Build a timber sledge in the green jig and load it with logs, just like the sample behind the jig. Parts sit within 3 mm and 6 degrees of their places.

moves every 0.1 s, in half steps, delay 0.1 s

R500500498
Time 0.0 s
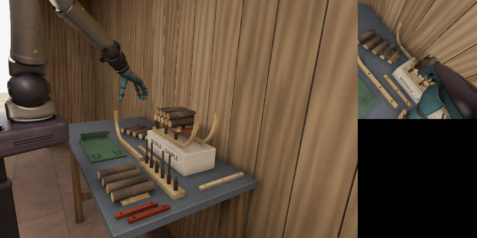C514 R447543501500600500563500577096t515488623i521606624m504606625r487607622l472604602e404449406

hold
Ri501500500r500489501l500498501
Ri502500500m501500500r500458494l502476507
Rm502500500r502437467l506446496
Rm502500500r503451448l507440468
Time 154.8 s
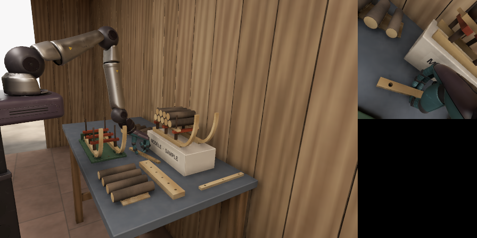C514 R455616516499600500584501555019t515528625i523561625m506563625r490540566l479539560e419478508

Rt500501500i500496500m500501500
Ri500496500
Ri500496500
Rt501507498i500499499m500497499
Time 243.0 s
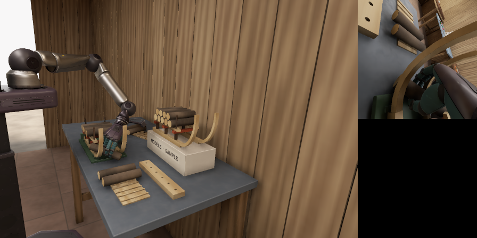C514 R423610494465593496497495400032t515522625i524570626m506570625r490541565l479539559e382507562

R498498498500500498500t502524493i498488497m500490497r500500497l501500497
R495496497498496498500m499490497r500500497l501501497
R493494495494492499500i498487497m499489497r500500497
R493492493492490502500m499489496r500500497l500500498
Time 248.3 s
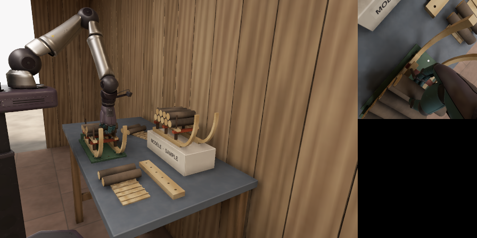C514 R413585518454567558538574444030t514524624i523569626m506570625r489543556l478542551e390455534

R505516493500504500500
R502518491
R503520493
R501522496e520512490
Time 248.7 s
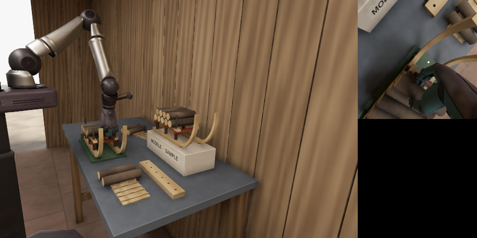C514 R413588517455567559536574443030t514524624i523569626m506570625r489543556l478542551e393458534

R501522496e522510485
R500514498e514506489
Re507502494
hold
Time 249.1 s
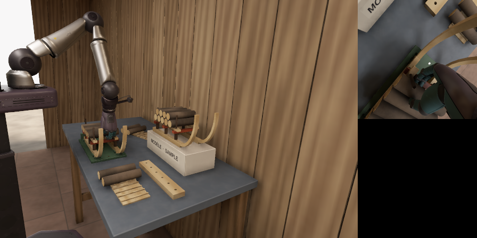C514 R414592517455567559536574443030t514524624i523569626m506569625r489543556l478542551e396459532

hold
hold
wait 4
Rt502518496i500490498m499491497
R498498498t501507499i500496499m500497499
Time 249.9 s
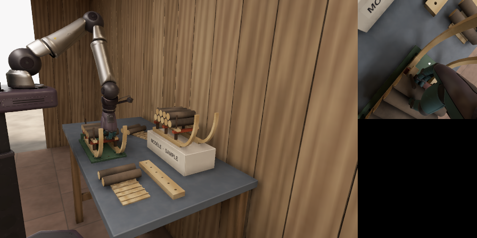C514 R414592517455567559536574443030t514524624i524569626m506569625r489543556l478542551e396459532

Rt500499500i500501500m500501500
R499494496t500498500i499503500m500503500
R506488489t500496500i499505500m500505500
R512480479t500494500i500508500m500508500r500498503l500499503
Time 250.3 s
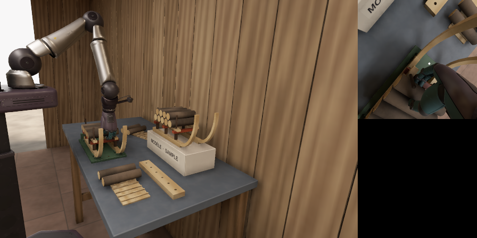C514 R414591516455567559536574443037t514521624i523572626m506573625r489543556l478542551e395459531

R519468474498498498500t501495500m500505500r500498506
R521454473i500503500m500502500r501498506
R524436485493496495500r500500502l501498503
R526424499490494492500i500499500r500500502l501498503
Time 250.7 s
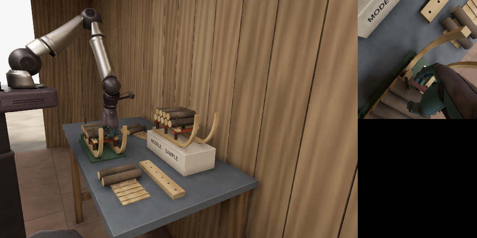C514 R418584512456569557538572442047t515516624i523578626m506578625r490540562l478540555e392454530

R528422525487492488500r500500502l501499503
R531428551487490488500r500499503
R531442582485490489500r500500502l500500502
R530456606485490487500t500501500r500500502
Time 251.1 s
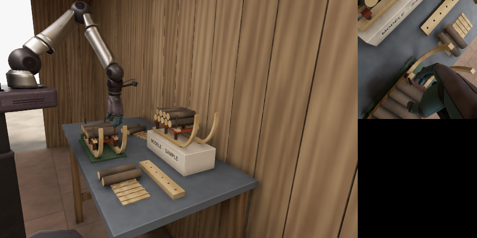C514 R424571519458576549546564439046t515516624i523577626m506577625r490540565l479539558e378448536

R527474623485490485500
R523486632484488483500
R519496635484488483500e423546575
R517502635484488483500
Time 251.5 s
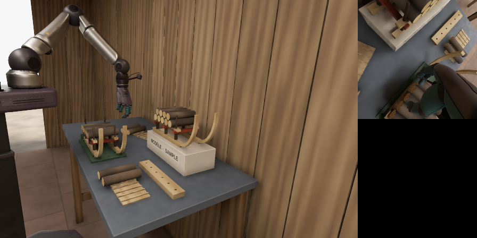C514 R429568542463585538556553436046t515517624i523577626m506577625r490540566l478539559e363452548

R517510635484490483500
R517514635484490483500
R515520634486490482500
R515524634486488480500
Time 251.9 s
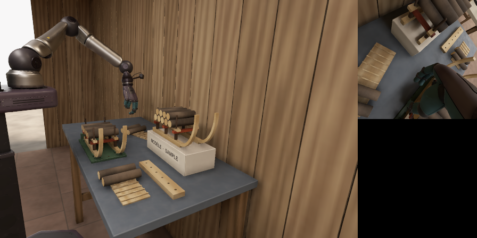C514 R432571566470592526565540435046t515517624i523577626m506577625r490540566l478539559e353465560

R514532630486488480500
R514542628486488480500
R512556620488490480500
R512568612488490480500
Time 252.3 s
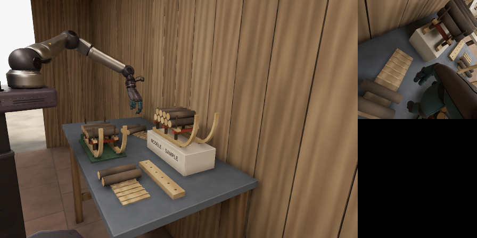C514 R435578589480597515574525437046t515517624i523577626m506577625r490540566l478539559e348482569

R508582588488490482500
R505588566491490484500e500620520
R504580538493492487500e494604511
R502562518496494491500e493578506
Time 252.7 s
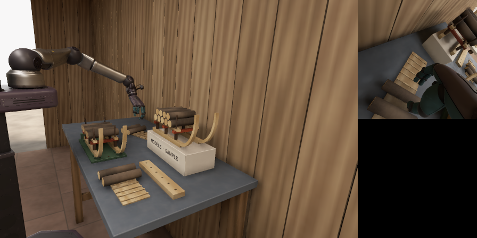C514 R437593603489599507579513440046t515517624i523577626m506577625r490540566l478539559e348503573

R499536504
R500514500
R500502498500500498500
hold
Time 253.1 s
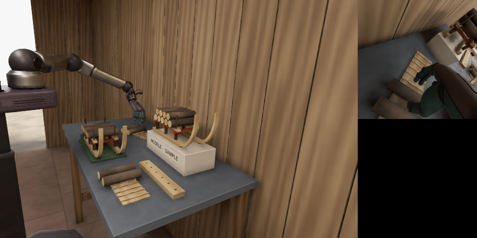C514 R437598604491599506580511441046t515517624i523577626m506577625r490540566l478539559e347508573

hold
R503514495i500499500
R503532495502500500500t500507499i500496499m500497499r500500499
R503552495t500503500i500497500m500497500r500500501
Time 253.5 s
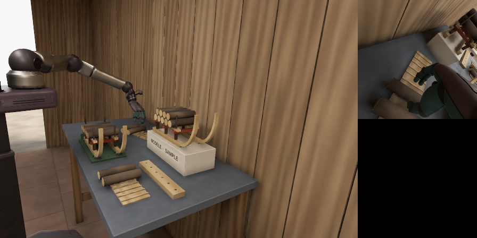C514 R437600603492599506580510441043t515518624i523576625m506577625r490540566l478539559e348510573

R501560496t500508499i500495499m500496499r500500499
R501556496t500499500i501500500m500501500r500500501
R501546496i500501500m500500501
R502526498
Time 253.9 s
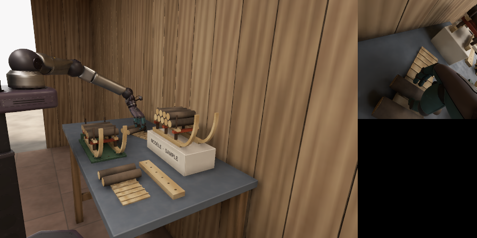C514 R437610603492599506580510441038t515521624i524574625m506575625r490540566l478539559e350516572

hold
R500500498
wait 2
Rt500504500i500495500m500494499
hold
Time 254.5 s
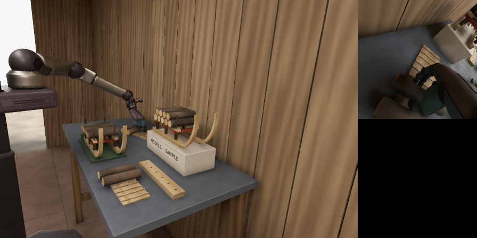C514 R437612603492599506580510441039t515520624i523574625m506574626r490540566l478539559e350518572

Rt500504500i500495500m500495500
Rt499500500i501500500m501500500
Rt500509498i500497499m500497498r500500498
Rt501518496i499493498m500493497r500500497l501501498
